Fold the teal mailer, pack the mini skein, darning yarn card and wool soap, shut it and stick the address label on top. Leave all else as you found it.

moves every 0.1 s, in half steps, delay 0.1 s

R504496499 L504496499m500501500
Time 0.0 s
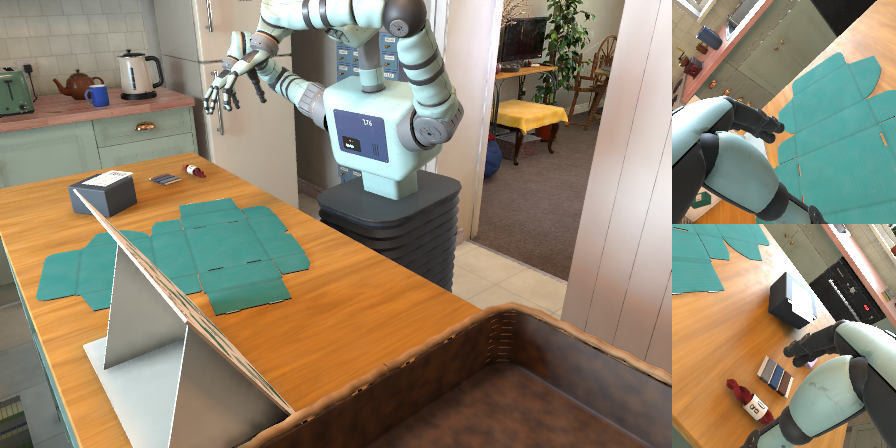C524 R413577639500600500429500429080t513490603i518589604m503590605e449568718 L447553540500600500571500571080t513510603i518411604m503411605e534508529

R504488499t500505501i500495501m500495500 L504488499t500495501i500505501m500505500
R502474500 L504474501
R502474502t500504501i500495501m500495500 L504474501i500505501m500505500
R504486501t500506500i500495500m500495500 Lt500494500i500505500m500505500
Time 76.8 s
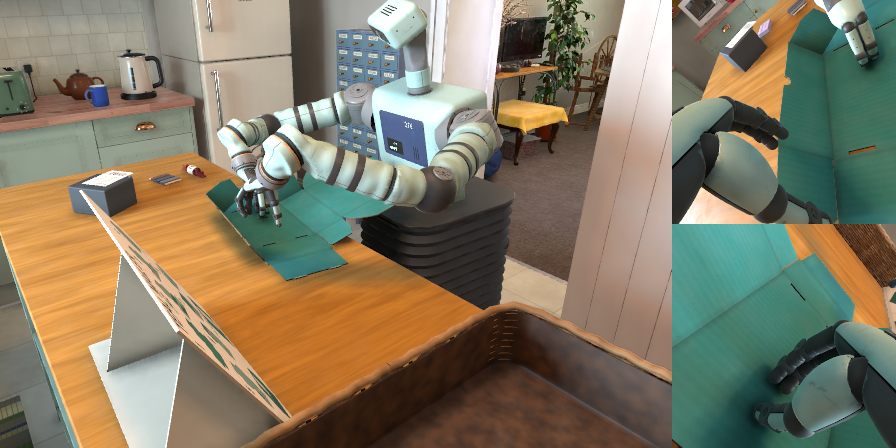C524 R449625549500600500551500414020t513523605i518555605m503555605e446593639 L459603492502599514585506448069t512502605i518420606m503419605e545584480

L486510468507466497500
Rt501500500 L487514472507466497500
L492518479507468497500
L502530491504480497500
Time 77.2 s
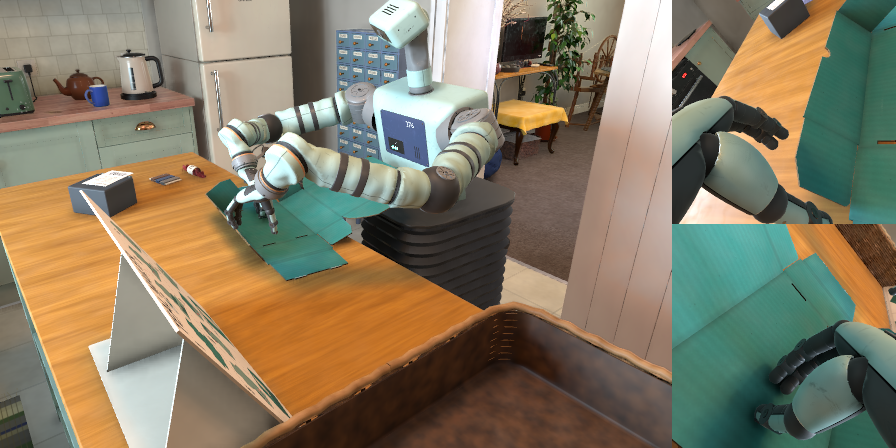C524 R449625549500600500551500414020t512523604i518555605m503555605e446593639 L456606485500598521596506472069t512502605i518420606m503419605e546585480

L513542502
Rm500501500 L518546511
L519542515
L512526510500500500500
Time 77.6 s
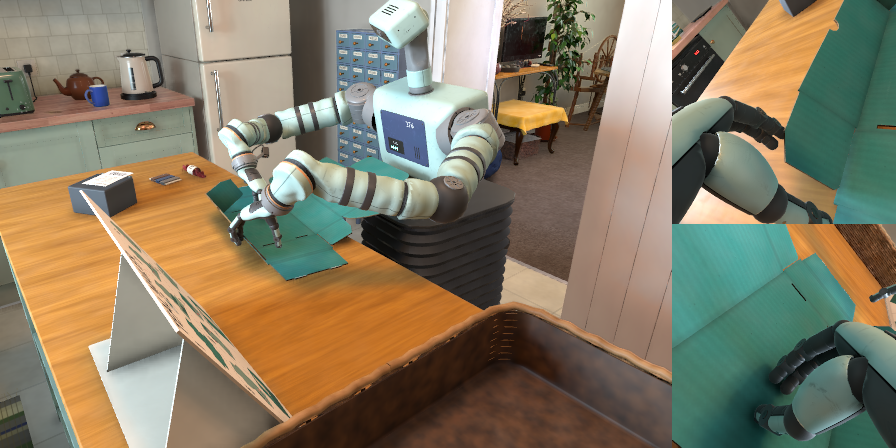C524 R449625549500600500551500414020t512522604i518555605m503555605e446593639 L458614485499597523598505481070t512502605i518419605m503419605e551590478

Rt501501501i500501501
Rt501504500i500499500m500499500 Li500501500
Rt501510498i500495499m500497499
Rt501514496i499492497m500495498
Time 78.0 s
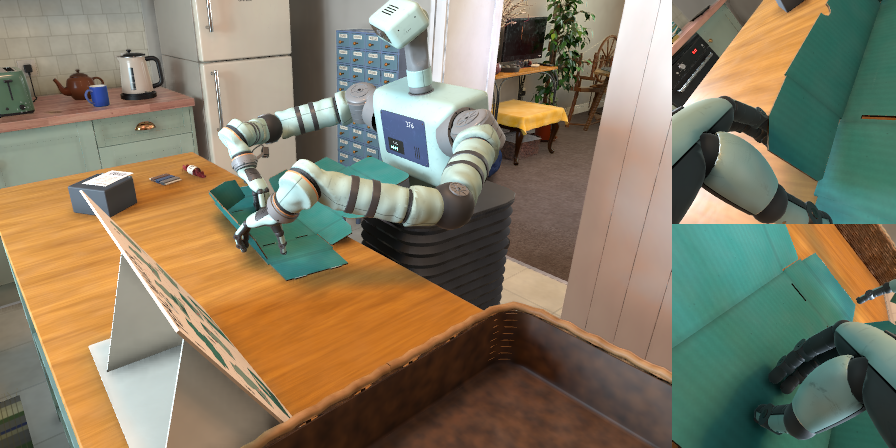C524 R449625549500600500551500414020t512523604i518555605m503555605e446593639 L460618486499597523598505481069t512502605i518419605m503419605e553592478

Rt501511497i499493498m500497499
Rt501507498i500498499m500499500 L500498498
Rt500497501i501507502m500504502 L499500496
hold
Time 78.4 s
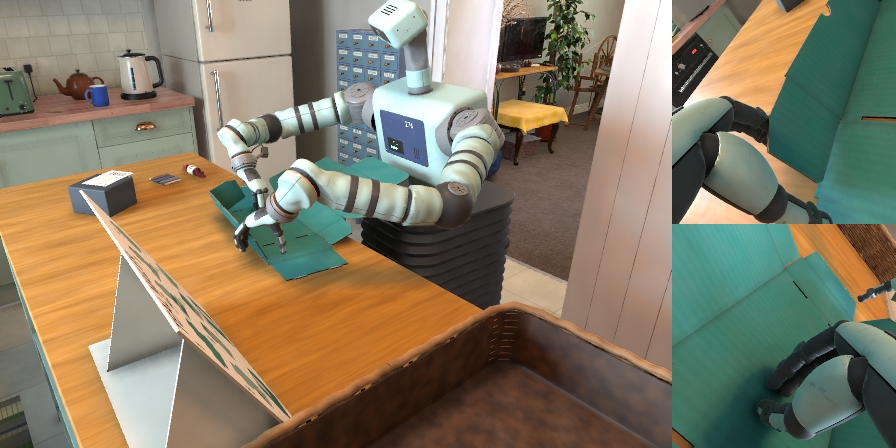C524 R449625550500600500551500414012t513526603i517549603m503552604e446593639 L459618486500597523598505481069t512502605i518420605m503419605e553592478

Rt499496502
Rm500504501 L500498500
Ri500504501
R500498500500500500500t500498501i500504501m500503501
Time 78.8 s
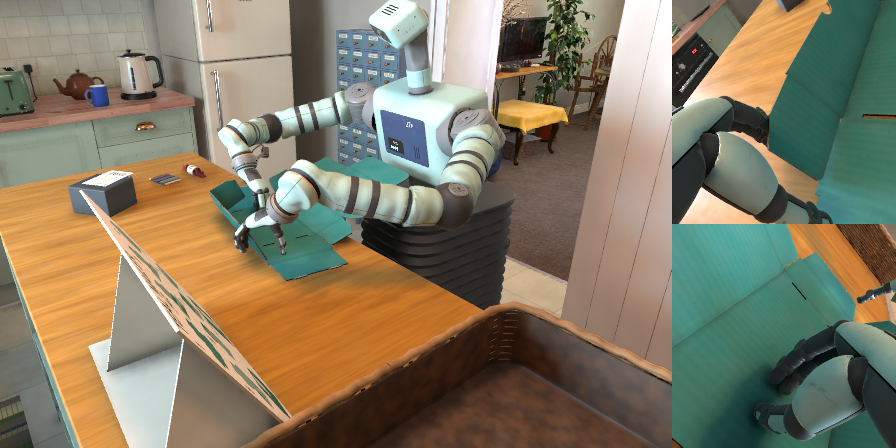C524 R449625549500600500551500414019t513523604i518554605m503555605e446593639 L460618486499597523598505481069t512502605i518420605m503419605e553592478

hold
hold
Rt499500500
Ri499501501
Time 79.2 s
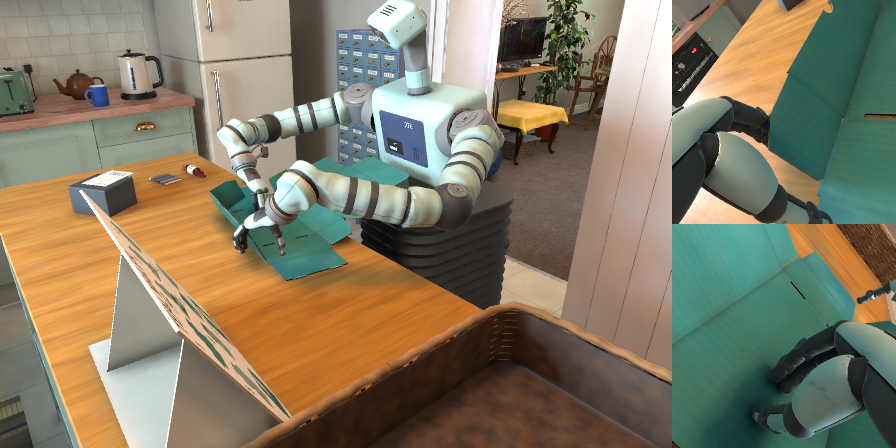C524 R449625549500600501551501414022t513522605i518556605m504556605e446592638 L459618486500597523598505481069t512502605i518420605m503419605e553592478

R501500504m499500500
R501502504m500499500
R500504502t500501500
Ri500499500
hold
